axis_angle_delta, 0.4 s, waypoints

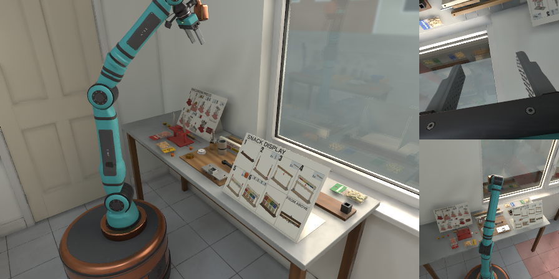R 529 -65 655, 47 15 -87, -30 95 0, 66. Base. Camera 158 -1376 779, 28 86 -42, 95 -31 -2

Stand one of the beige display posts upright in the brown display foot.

position: 12.1 -4.0 -10.2; rotation: 0.44 0.05 -0.90 25.5; gripper: 2.9
